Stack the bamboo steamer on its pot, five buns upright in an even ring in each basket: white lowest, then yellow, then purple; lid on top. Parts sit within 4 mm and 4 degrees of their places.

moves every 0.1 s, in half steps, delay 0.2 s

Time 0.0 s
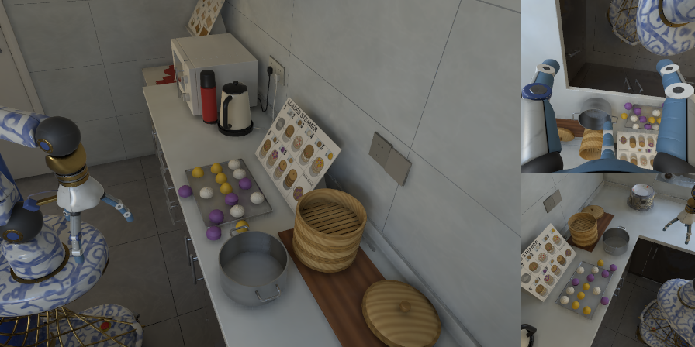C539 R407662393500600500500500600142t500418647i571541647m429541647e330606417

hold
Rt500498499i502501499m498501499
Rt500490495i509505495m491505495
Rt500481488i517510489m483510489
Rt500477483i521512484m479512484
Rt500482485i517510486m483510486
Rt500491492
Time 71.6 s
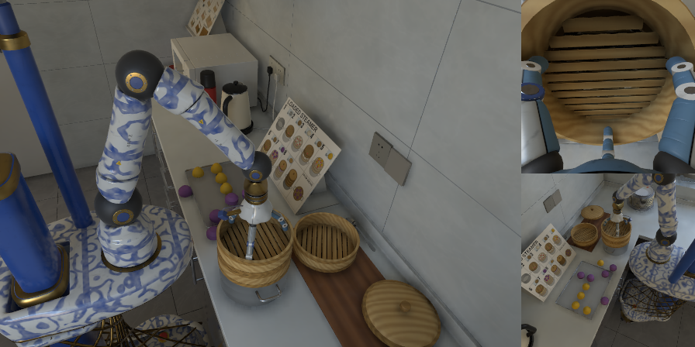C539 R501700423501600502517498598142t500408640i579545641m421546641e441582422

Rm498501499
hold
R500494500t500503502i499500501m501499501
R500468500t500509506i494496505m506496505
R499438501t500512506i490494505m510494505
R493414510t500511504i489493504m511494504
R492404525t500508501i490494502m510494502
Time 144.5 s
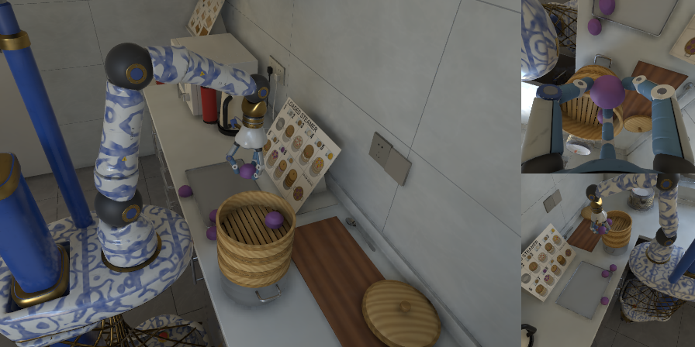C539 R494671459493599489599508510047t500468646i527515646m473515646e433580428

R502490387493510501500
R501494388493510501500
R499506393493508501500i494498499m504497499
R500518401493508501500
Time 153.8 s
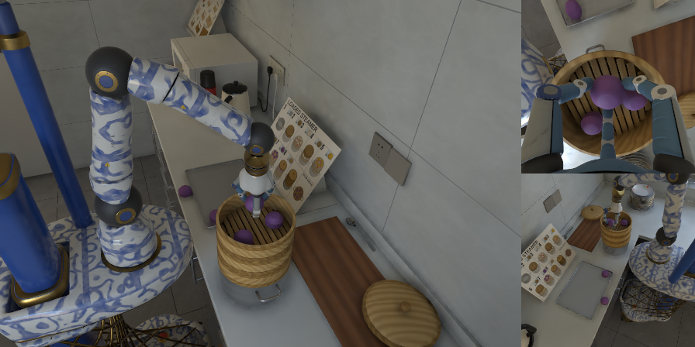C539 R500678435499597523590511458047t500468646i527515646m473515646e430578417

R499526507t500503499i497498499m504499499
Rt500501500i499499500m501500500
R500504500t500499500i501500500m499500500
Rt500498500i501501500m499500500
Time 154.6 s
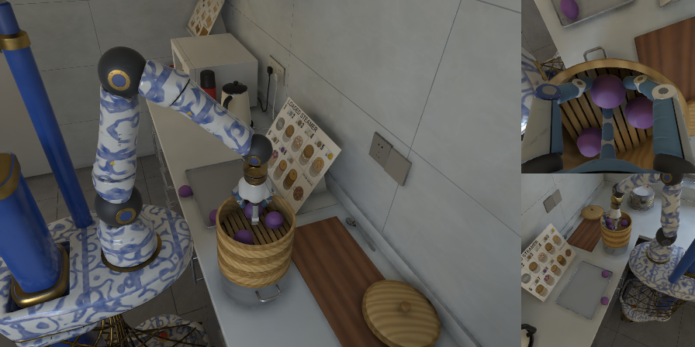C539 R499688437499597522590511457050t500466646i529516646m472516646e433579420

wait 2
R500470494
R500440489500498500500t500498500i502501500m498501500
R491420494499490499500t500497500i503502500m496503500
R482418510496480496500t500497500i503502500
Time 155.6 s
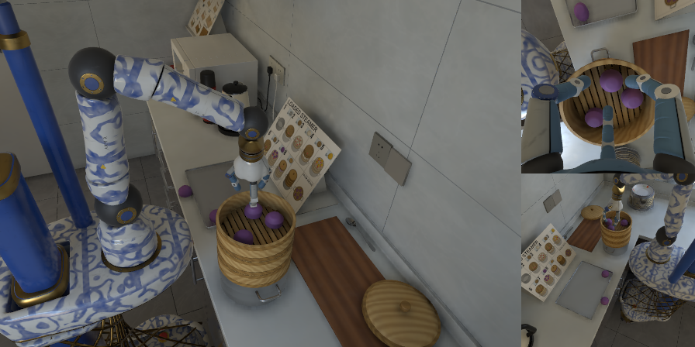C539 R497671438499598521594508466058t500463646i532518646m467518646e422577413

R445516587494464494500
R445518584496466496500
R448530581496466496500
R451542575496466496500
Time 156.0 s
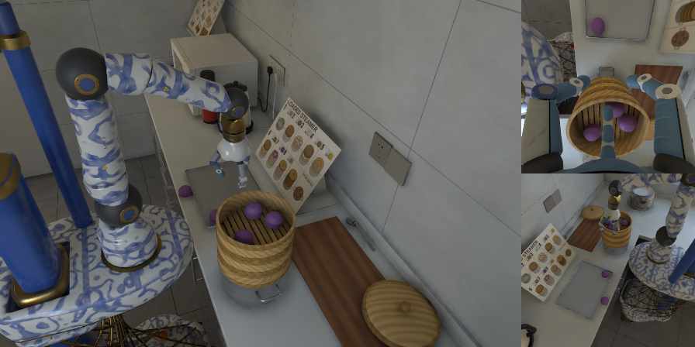C539 R484670457500599515600502493060t500462646i533519646m467519646e418577412

R456558570496464496500
R462570561497464497500
R469580548497466497500
R475588540497466497500
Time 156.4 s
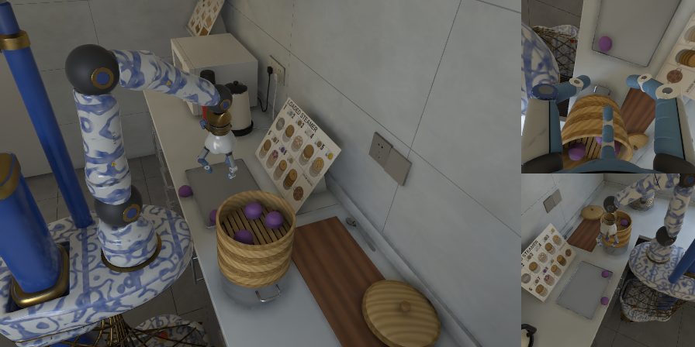C539 R473679473500599510598498519060t500462646i533519646m467519646e421578418

R480594528497466497500
R486598523494466497500
R490600516494464497500e540532579
R494600511496464499500
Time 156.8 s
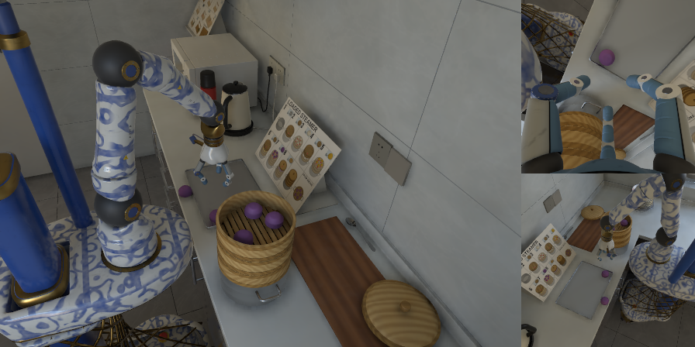C539 R467697482499600507590498543060t500462646i533519646m467519646e429580431

R497600506496466499500
R499596501496468499500
R500580500497472497500
R500562500499478499500
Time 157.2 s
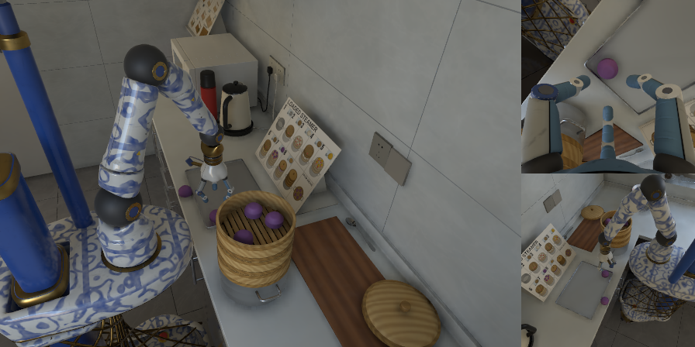C539 R466716485499600503578499563060t500462646i533519646m467519646e438588448

R501534499
hold
hold
hold
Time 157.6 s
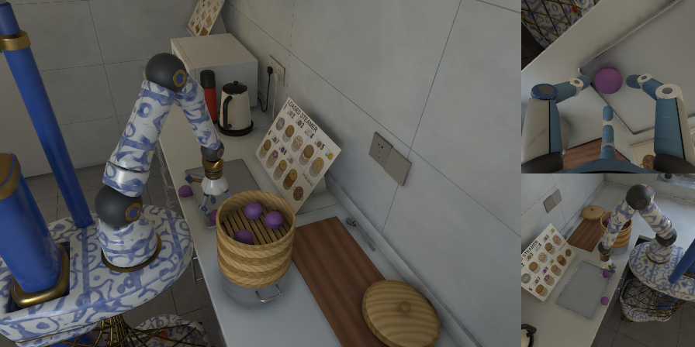C539 R465732485500600500565500576060t500462646i533519646m467519646e445596457

R500522500
R503542500500498500500t500502500i498499500m502499500
R503546500t500507500i493496500m507496500
R500538500t500511500i490494500m510494500
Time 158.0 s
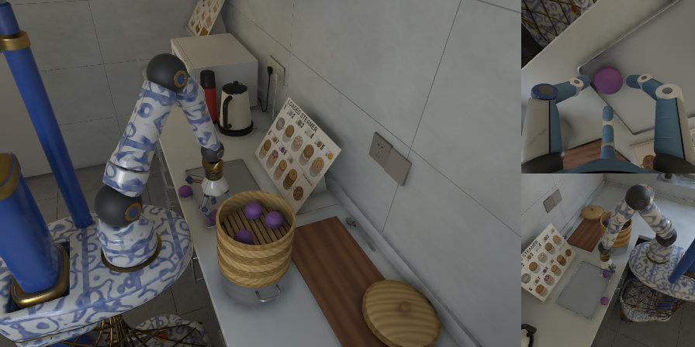C539 R466734485500600500565500576060t500462646i533519646m467519646e446597458

R499522499t500508500i493496500m507496500
Rt500500499i498498499m503499499
Rt500502498i495497497m505497497
Ri495497498
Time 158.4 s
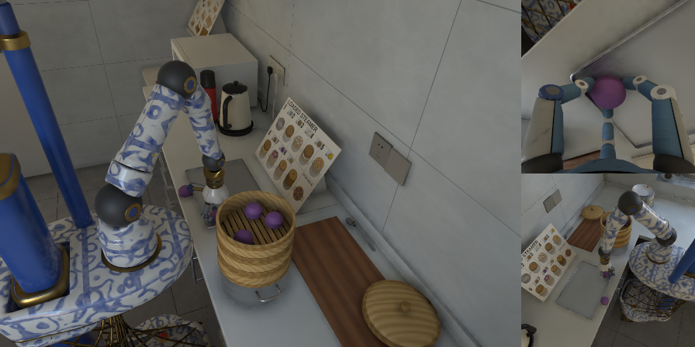C539 R466742485500600500565500576047t500469646i528516647m472516647e450602462

hold
Rm504498499
Rt500502500
hold
R500488500
R500464500i496498499
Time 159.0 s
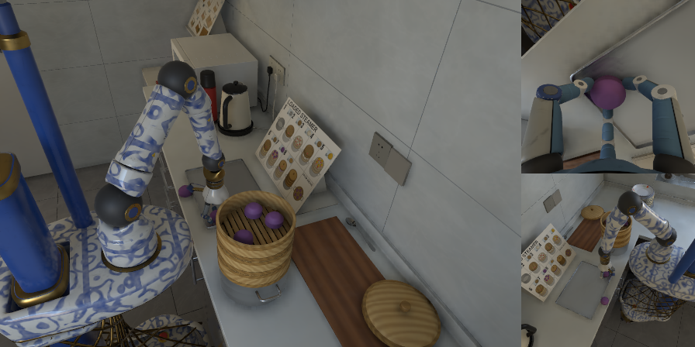C539 R466742485500600500565500576047t500469646i527516646m473515646e450602462

R500434500t500503499
R501408499500502503500
R501392496500502506500
R503390492501502507500
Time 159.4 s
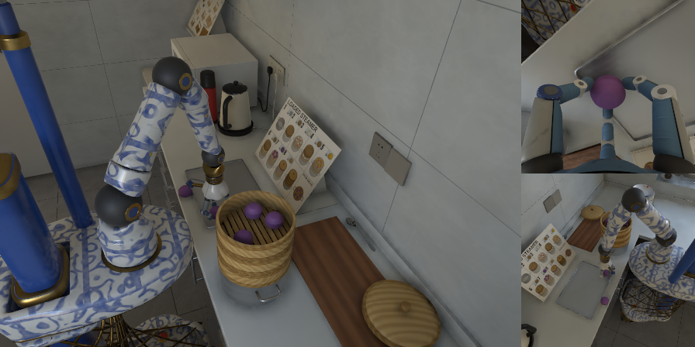C539 R466737485500600500565500576047t500468646i527516646m473515646e447597458

R507390487501502507500
R510392482501502507500
R511394474499502507500
R514394463499502507500
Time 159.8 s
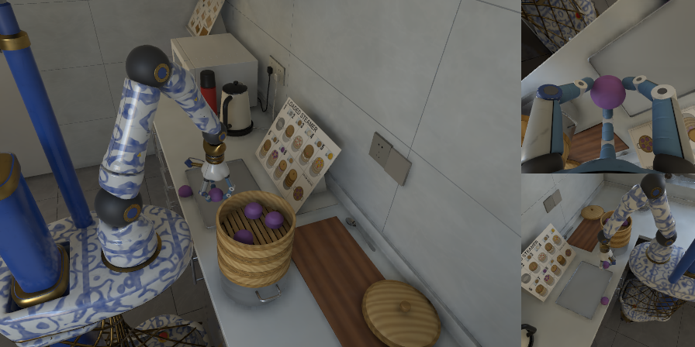C539 R466712483496600502566501575047t500469646i527516646m473515646e438585441

R518400453500502508500
R522408443500502508500
R528418432500502508500
R534430421500502508500
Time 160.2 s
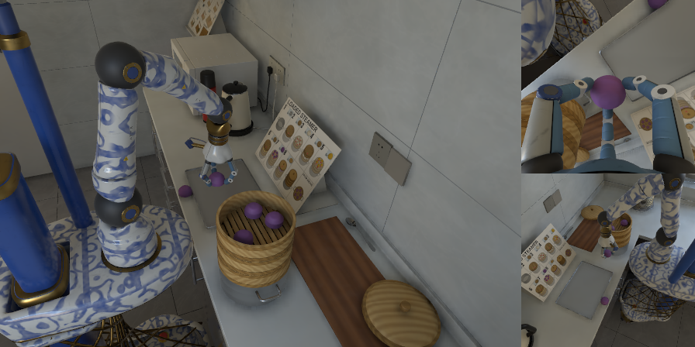C539 R469690476492600503566504575047t500469646i527516646m473515646e428579426

R536444412500502508500
R538456405500502506500
R539468401500502506500
R541474397499502507500
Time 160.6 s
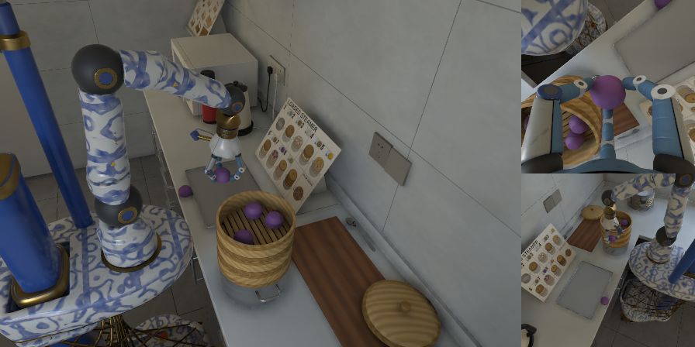C539 R475676462487599504567506574047t500469646i527516646m473515646e422578417

R541486397499502507500
R541502397499502507500
R532520416499502507500
R522538446
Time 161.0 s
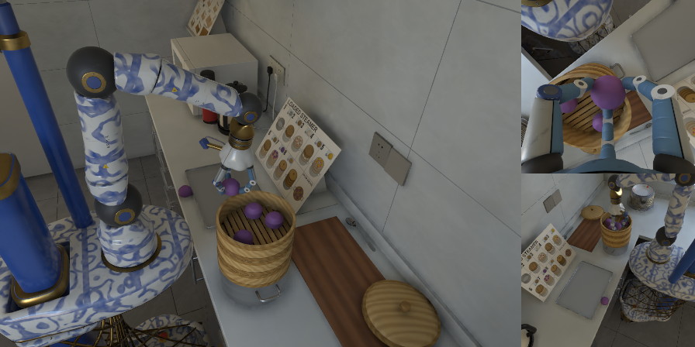C539 R484669438482598506568508573047t500469646i527516646m473515646e422578414

R513536473499500501500i495499499
R504518490499500501500
hold
Ri496498499
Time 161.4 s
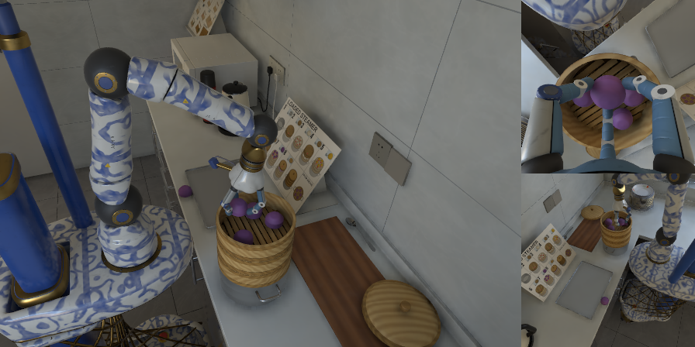C539 R489675426478597506568511572047t500469646i527516646m473515646e429579416

R500500500
R499510501
R494526503
R490538504
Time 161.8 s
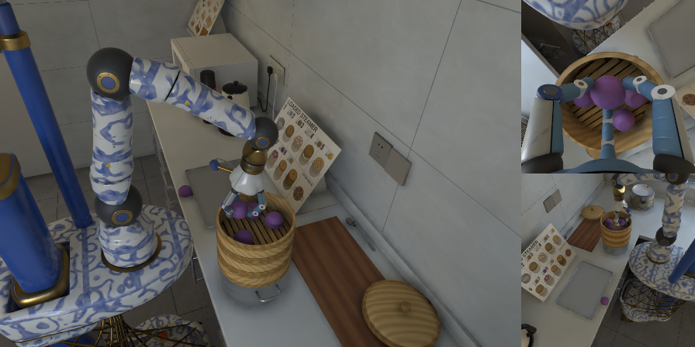C539 R489675426478597505568511572047t500469646i527516646m472515646e430579416

R490542504
R492538503
R493530501
R496518501t500501500i498499500m502499500
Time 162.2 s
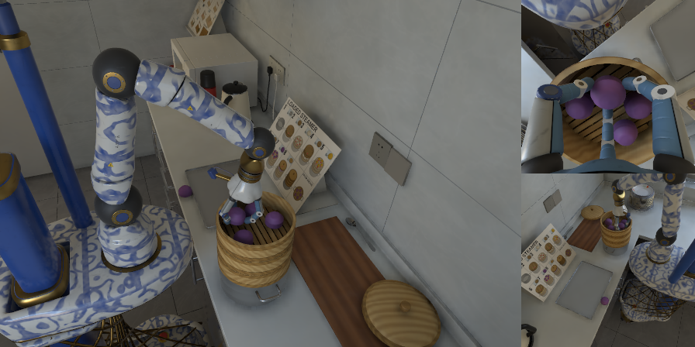C539 R487684426478597505568512572047t500469646i527516646m472515646e432579418

R499508501t500499500i499500500m501500500
Ri501500500m499500500
Rt500498500i501501500m499501500
Rt500499500i501501500
